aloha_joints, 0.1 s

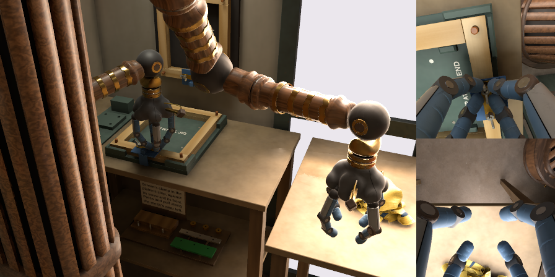R joints -17 39 113 114 145 95 25, 267 -607 137, 0 0 -100, 63 77 0, 65, tips 0 -42 179, 42 0 179, 0 42 179, -42 0 179. L joints -6 -7 -18 106 -2 -100 66, 445 64 70, -1 1 -100, -74 -67 0, 16, tips 0 18 179, 18 0 179, 0 -17 178, -18 0 179. Torso joints 605. Base. Camera -626 -723 895, 75 41 -52, 48 -88 -1
[-0.113, -0.117, -0.307, 1.851, -0.040, -1.746, 1.149, 0.08, 0.000, 0.018, 0.179, 0.018, 0.000, 0.179, 0.000, -0.017, 0.178, -0.018, 0.000, 0.179, -0.298, 0.677, 1.964, 1.986, 2.523, 1.663, 0.428, 0.33, 0.000, -0.042, 0.179, 0.042, 0.000, 0.179, 0.000, 0.042, 0.179, -0.042, 0.000, 0.179, 0.605, 0.000, 0.000, 0.000]

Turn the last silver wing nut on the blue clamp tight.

[-0.146, -0.117, -0.280, 1.852, -0.041, -1.744, 0.735, 0.08, 0.000, 0.018, 0.179, 0.016, 0.001, 0.179, 0.000, -0.017, 0.178, -0.017, -0.001, 0.178, -0.298, 0.677, 1.965, 1.986, 2.523, 1.663, 0.428, 0.33, 0.000, -0.042, 0.179, 0.041, 0.000, 0.179, 0.000, 0.042, 0.179, -0.042, 0.000, 0.179, 0.605, 0.000, 0.000, 0.000]
